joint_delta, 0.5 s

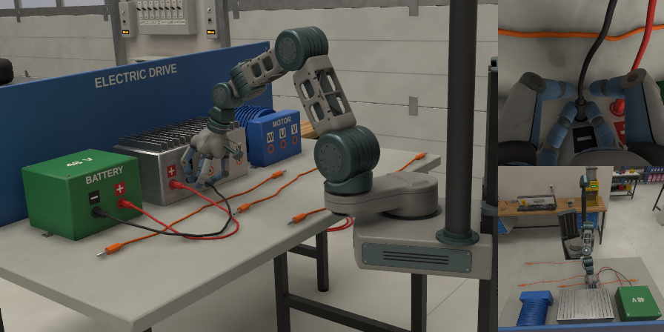R joints -41 70 22 102 -13 34 -43, 636 -66 906, 41 -1 -91, 84 39 38, 25, tips 0 -25 154, 29 0 151, 0 19 157, -20 0 157. Torso joints 530. Base. Camera -110 1549 1431, 33 -90 -27, -94 -33 -6

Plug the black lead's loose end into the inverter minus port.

R490514484523499483494485t500499500i500500500m500452459r548500459 B501500499
